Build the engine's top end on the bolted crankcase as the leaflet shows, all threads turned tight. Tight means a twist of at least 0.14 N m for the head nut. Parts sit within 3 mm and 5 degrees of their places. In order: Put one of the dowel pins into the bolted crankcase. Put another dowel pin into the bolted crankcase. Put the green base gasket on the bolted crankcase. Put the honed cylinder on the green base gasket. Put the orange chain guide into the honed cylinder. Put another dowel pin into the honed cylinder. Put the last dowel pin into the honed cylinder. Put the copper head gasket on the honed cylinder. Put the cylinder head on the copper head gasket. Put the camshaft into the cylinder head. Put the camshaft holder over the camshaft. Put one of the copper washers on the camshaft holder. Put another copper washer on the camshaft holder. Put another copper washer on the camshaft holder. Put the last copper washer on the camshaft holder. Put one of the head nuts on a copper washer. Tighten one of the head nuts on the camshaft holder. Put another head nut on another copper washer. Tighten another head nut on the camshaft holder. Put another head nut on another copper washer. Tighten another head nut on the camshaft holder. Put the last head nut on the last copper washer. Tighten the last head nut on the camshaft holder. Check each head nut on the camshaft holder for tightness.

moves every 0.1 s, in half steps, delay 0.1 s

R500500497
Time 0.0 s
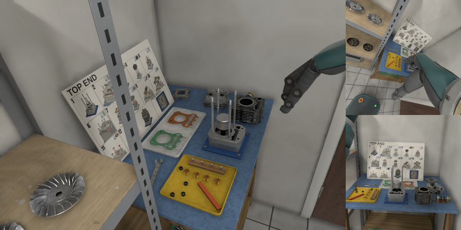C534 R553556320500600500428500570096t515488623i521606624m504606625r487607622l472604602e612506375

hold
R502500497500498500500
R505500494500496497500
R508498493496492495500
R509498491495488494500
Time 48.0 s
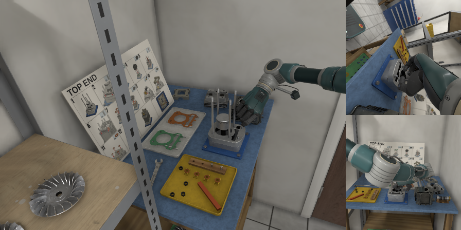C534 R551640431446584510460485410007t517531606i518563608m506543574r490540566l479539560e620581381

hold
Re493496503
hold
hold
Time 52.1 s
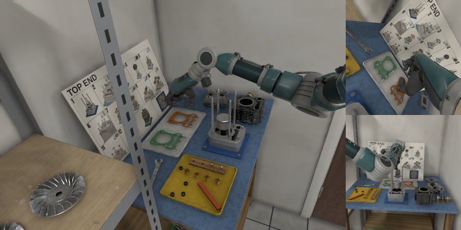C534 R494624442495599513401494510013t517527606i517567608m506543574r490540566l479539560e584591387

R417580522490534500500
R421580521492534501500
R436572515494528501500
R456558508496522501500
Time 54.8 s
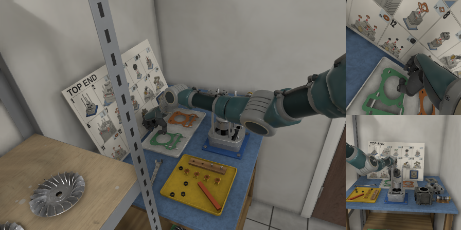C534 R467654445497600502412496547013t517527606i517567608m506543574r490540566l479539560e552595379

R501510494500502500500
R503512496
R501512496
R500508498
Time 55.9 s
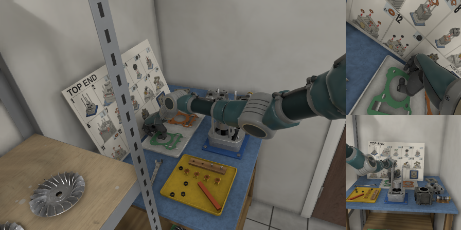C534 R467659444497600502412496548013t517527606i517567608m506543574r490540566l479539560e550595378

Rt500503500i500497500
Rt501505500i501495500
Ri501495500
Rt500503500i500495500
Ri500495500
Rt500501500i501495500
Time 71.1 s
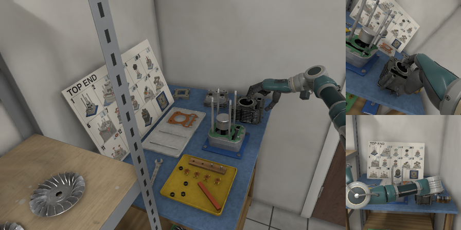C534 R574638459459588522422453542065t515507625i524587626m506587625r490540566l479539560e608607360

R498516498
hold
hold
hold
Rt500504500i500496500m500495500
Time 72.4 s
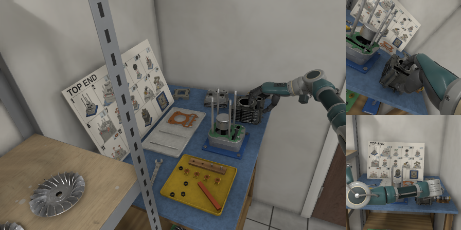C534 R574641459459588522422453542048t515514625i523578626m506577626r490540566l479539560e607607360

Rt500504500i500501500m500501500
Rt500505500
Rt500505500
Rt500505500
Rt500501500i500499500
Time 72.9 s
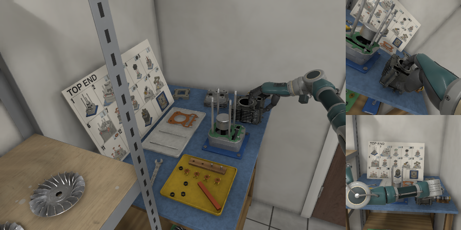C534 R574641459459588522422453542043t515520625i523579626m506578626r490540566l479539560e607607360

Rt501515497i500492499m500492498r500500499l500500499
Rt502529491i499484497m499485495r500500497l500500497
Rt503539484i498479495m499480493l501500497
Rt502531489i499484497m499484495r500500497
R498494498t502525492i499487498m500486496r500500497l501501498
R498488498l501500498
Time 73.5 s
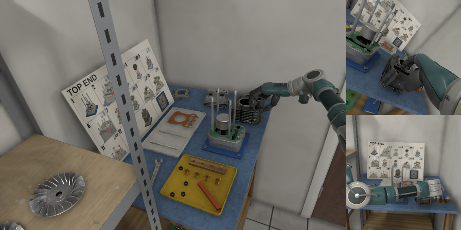C534 R574641459459589522422454542037t515524624i523576625m506576625r490540563l479539557e607607360

R498482498r500500497l500500498
R501476496t503530490i499486497m499485495r500500497l500500498
R501464496t503534487i499485496m499484494l500500498
R501450496t504538485i499483495m499482493r500501497l500501498
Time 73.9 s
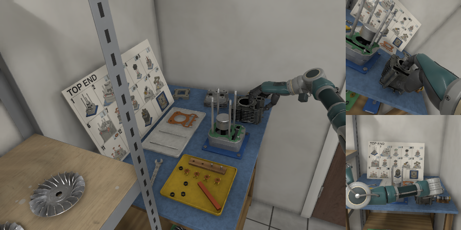C534 R574640459460589521421455542038t515522624i523575625m507575625r490540560l479540554e607607359

R501426496l500501498
R499408494i499483496
R495396493503502505500r500501499l500501499
R492396490
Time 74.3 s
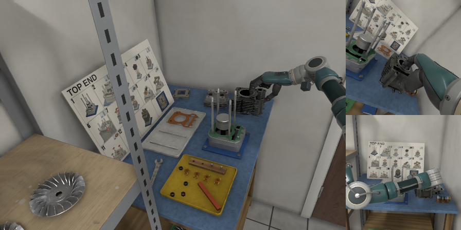C534 R574629458460589521421455542037t515523624i523574625m507575625r490541557l478541552e610605359

R488396486
R485398483502502502500m498482493r499501499
R481400480e503490515
R476404475
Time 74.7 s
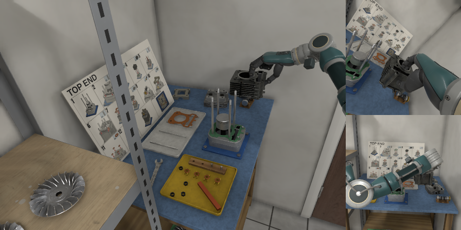C534 R571606456460589522422454543037t515523624i523575625m507575625r490542556l478542551e614602361

R469408468501502504500
R462412463
R453424453
R445440446
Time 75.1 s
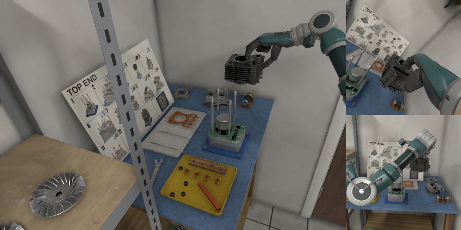C534 R565588450460589523423454544037t515523624i522575625m506575625r489542556l478542551e615600364

R446464448
R455492455501502504500
R473508471
R488506486
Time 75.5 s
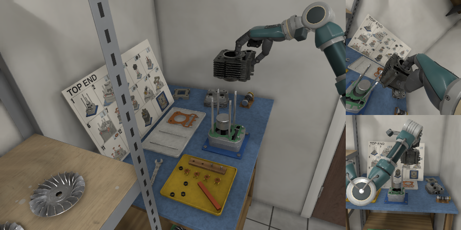C534 R554581440460589523423454544037t515523624i522575625m506575625r489542556l478542551e614602362

R499498494504500503500
R503496496
Rt503537485i500483496r500501500
hold
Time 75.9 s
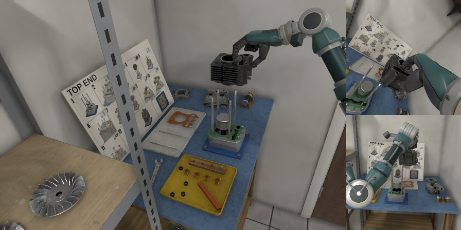C534 R552583439460589523423454545037t515523624i522575625m506575625r489542556l478542551e613603360

hold
R503490494503500505500
hold
hold
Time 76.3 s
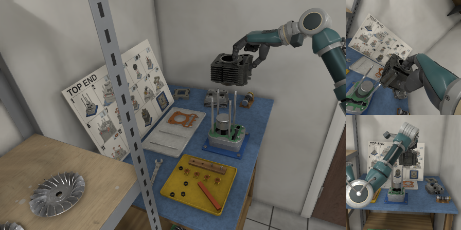C534 R552583439460589523423454544037t515523624i523575625m506575625r490543556l478542551e613604360

R501492496
hold
hold
R491500472500500502500
R478508449
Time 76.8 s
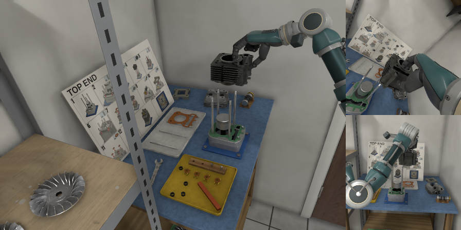C534 R552583439460588524424453544037t515523624i523575625m506575625r490543556l478542551e613604360

R473512436498500500500
R474508441
R482504454
R487502469500500502500
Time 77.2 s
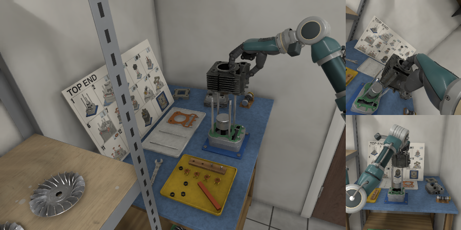C534 R547586429461589522423455546037t515523624i523574625m506575625r490543556l478542551e613607353

R495502485
R499502492
R503502494
R503502496
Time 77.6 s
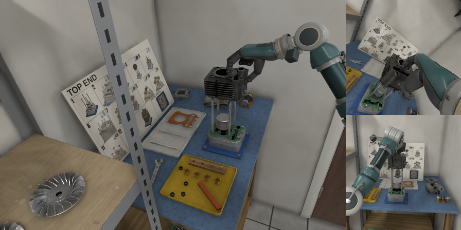C534 R545589425462590521423456546037t515523624i523574625m506575625r490543556l478542551e613609351

R501504496
R501504496
R503504496
R503504496
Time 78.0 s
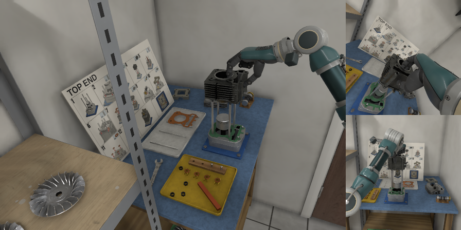C534 R545591425461590521423456546036t515523624i523574625m506575625r490543556l478542551e613610349

R501504496
R501504496
hold
Rt504535487m499481493
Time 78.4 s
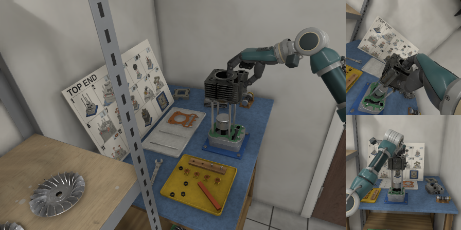C534 R545591424461589522423455546036t515524624i523575625m506575625r490543556l478542551e612610348

hold
R499498496
R497496493
R499496492
R501496492
R505496495
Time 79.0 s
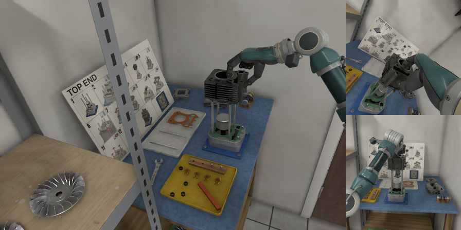C534 R545591424461590521423455546036t515524624i523575625m506575625r490543556l478542551e613610348

R504496499
R504496501
R504496503
R501496504
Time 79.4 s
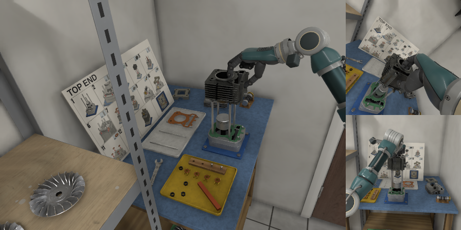C534 R545591424461590521423456546036t515524624i523575625m507575625r490543556l478542551e613610348

R499496504
R496494499
R495488495
R495488493
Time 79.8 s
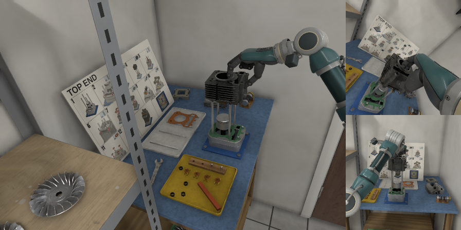C534 R545592425462590521423456546036t516523624i523574625m507574625r490543556l478542551e613610349

R495490493
R495492493t504537486
R497492493
R501496494
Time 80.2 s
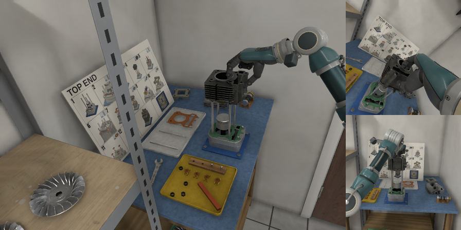C534 R545591425462590521423457546036t515523624i523574625m506574625r490543556l478542551e613610349

R503500496
R503500496
hold
hold
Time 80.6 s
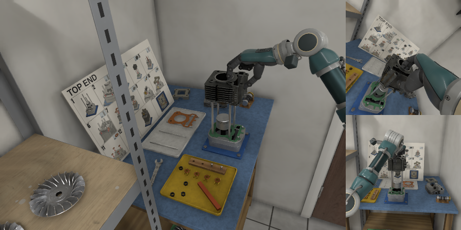C534 R545592424462590521423456546036t514523624i523574625m506574625r490543556l478542551e613610348

hold
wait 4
R501506494
R501522494
R501544496
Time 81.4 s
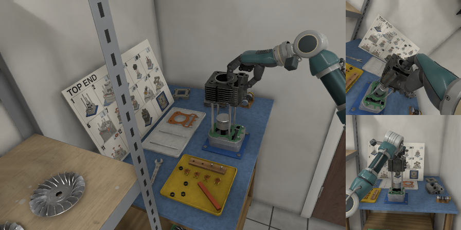C534 R545594424462590521423456546036t514523624i523574625m506574625r490543556l478542551e613610347

R501556496t506537486
R499560494
R499556494
R499542492e488510478
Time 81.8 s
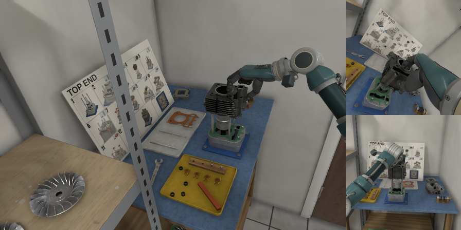C534 R545606425461590522423456546036t515523624i523574625m506574625r490543556l478542551e611613340

R499526492e490506486
R499518492e494504489
R499526492e494504489
R499540492e491506482
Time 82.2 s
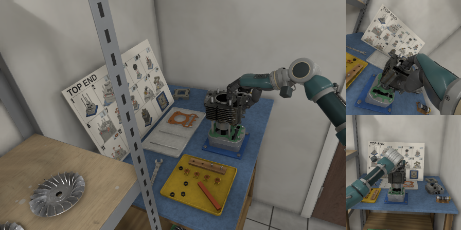C534 R545613425462590521423456546036t515523624i523574625m506575625r490543556l478542551e610615336

R499548492e489506480
R499550492e489506482
R499544492502498502500e491506484
R499530492e492504490
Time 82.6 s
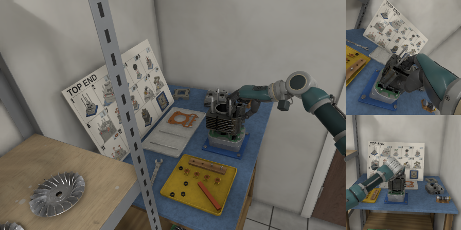C534 R545624425462590521423456546036t515523624i523574625m506575625r490543556l478542551e608616332

R499518492
R499514492
R499512492
hold
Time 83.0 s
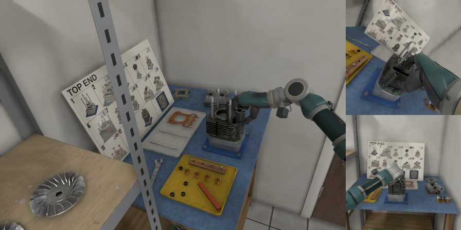C534 R545630425462590521423456546036t515523624i523574625m506574625r490543556l478542551e607617330

hold
Rt503533486i499478494m499479492
Rt502530487
Rt502518493i499491498m500494500
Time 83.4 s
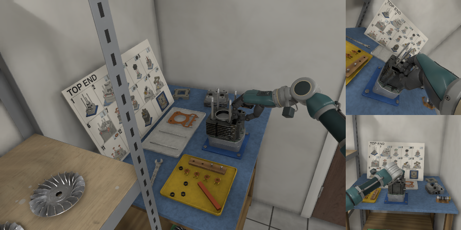C534 R548627423461589523423455546003t517543618i523562622m506559620r490543556l478542551e608617329

R485526505496500497500t501507499i499492498m500497501
Ri499491498m500498502
Rt501505500i498491498m500496501
Rt502505499i498493499m501495500
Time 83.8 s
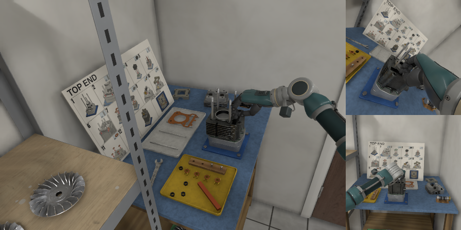C534 R546627425460589523424454546000t516560612i523554620m505552619r490543556l478542551e607617330

Rt502506498i498493499m501494499
Rt503506498i498495500m501495499
Rt502504499i499497500m500496499r500501499l500501499
R497526491495498495500i500498500m500497499r500501498
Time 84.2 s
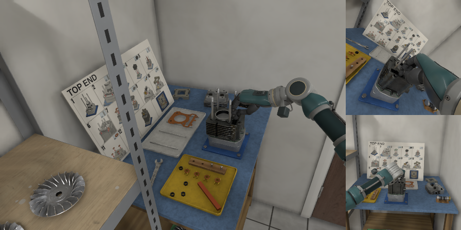C534 R545627425460589523424454545000t516566610i522547619m505547618r490543556l478542551e607617330

Rt501500501i501499500m500497500l500501498
Rt500498501i501500500m500498500
hold
Rt500498501
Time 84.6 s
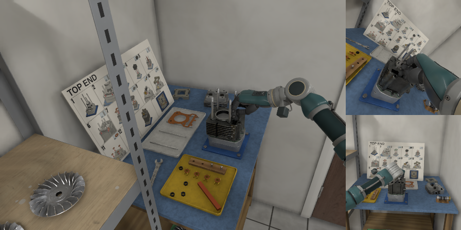C534 R544628425460589522424454545000t516569610i523545617m504545618r490544554l477543549e607617330

R501520494t500499501i501501500l501500501
R503514494i501500500
R508500491t499489507i502506502m500503502r500499502l501499503
R517484487t497467514i504518506m500518506r500498505l502497505
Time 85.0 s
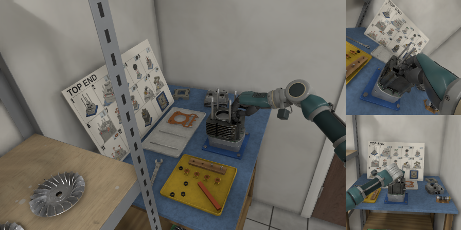C534 R545629425460589523423454545000t515568610i524545617m504545618r490544554l477543550e607617329

R517470485t497451514i503529506m500526506r500497507l502497508
R517464487t497457510i502526505m500525505r500496508
R524478482t499467504i499517502m502518502r500498507l501499505
R536486478t501485501i498507501m501508501
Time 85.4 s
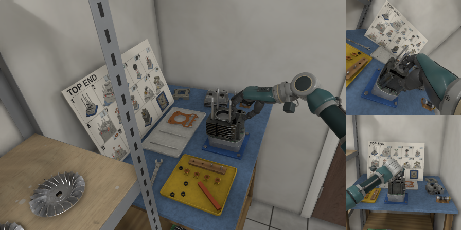C534 R548623422461590522423456545034t512523625i527573624m504572625r490540563l479539558e610616330

R537490474t501496500i498502501r500501501
R532494477t501501499m501500500r500501501
R519496485
R509500494i499499500
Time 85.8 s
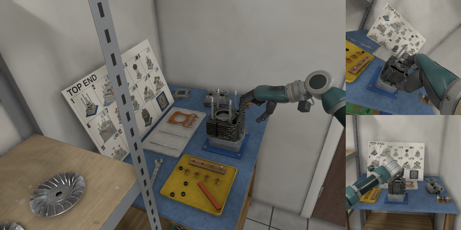C534 R556621418462590521423456546046t513516625i525577625m506577625r490540566l479539560e615614325

hold
Rt501501500i499499500
hold
R498498498t501501500
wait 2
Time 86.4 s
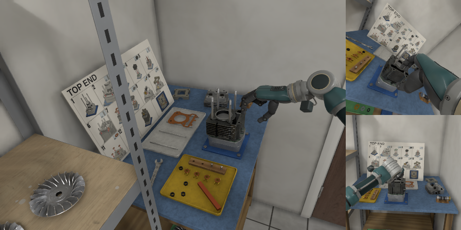C534 R556621418461590521423456546044t514517625i524576625m506577625r490540566l479539560e615614324

Re495510505
Re497516508
R498498498e502518511
Re508520514
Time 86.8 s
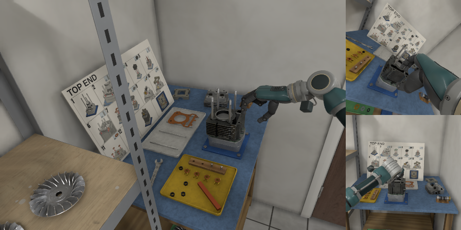C534 R556621418462590521423456546044t515517625i524576625m506577625r490540566l479539560e615615325

Re509524516
R498498500e509528518
Re509530520
Re508532522
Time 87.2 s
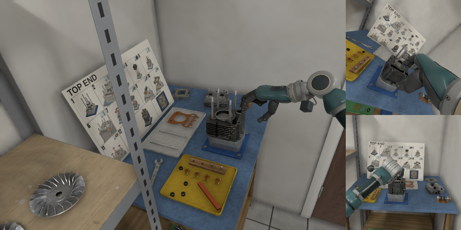C534 R556621418462590521423456546044t515517625i524576625m506577625r490540566l479539560e616620327

Re508532522
Re508532522
Re510532524
Re510532526
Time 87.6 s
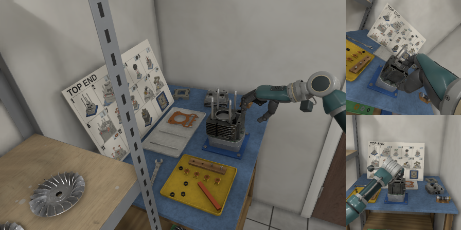C534 R556621418462590521423456546044t515517625i524576625m506577625r490540566l479539560e618627331

Re510532526
Re508530526
Re508528526
R498500500e508528526
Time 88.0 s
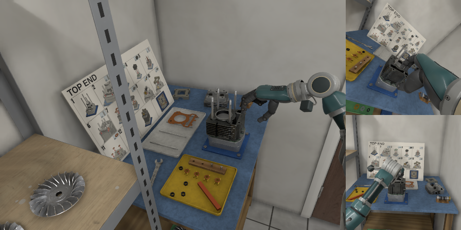C534 R556621418462590521423456546044t515517625i524576625m506577625r490540566l479539560e620634336

R498500500e506524523
Re505520519
R498500498e504514513
Re503510509
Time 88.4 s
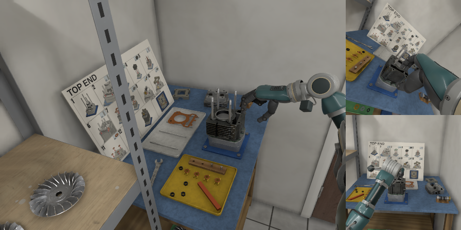C534 R556621418461590521423456546044t515517625i524576625m506577625r490540566l479539560e621639341

hold
hold
hold
hold
Rt500499500i499501501m500499500
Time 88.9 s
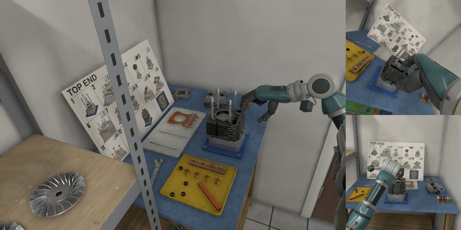C534 R556621418461590521423456546044t515517625i524576625m506577625r490540566l479539560e622640342

Rt500494501i498508502m499490495
Rt500484501i495518501m499478482
Rt501476499i495523499m500470464
Rt501477498i494520497m501478460
Ri496512497m501490469
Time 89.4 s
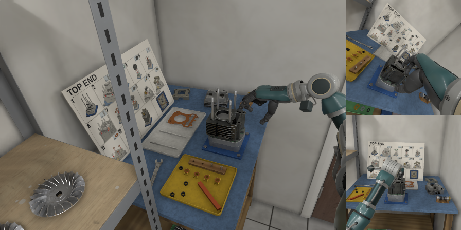C534 R556621418461590521423456546056t515503626i520594627m505554606r490540566l479539560e622640342

Rm501497488
Rm500500494
hold
hold
R486486487t499509502i499490502
